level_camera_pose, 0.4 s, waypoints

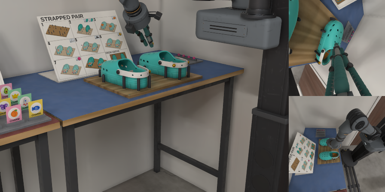R 21 292 1588, 30 74 60, -52 -40 75, 17. Base. Camera 449, 0 32 95, 100 0 0
R505573647530574560448460575017 B500500500

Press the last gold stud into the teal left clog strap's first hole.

R496574619537568563417494556010
